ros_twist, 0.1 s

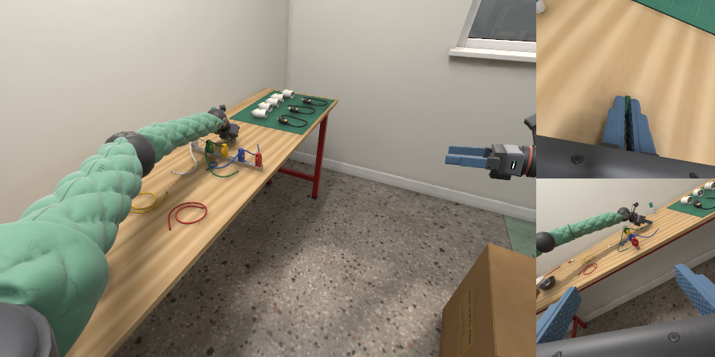R 859 -89 1066, 10 97 -20, 96 -15 -23, 110. L 1105 739 818, 71 15 -69, 20 -98 0, 5. Camera 143 43 1403, 72 38 -58, 46 -89 0

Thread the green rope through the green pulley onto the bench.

right_twist: {linear: {x: 0.000, y: 0.003, z: 0.000}, angular: {x: 0.00, y: 0.00, z: 0.00}}
right_gripper: {position: 0.110}
left_twist: {linear: {x: -0.002, y: 0.004, z: 0.000}, angular: {x: 0.00, y: 0.00, z: 0.00}}
left_gripper: {position: 0.000}
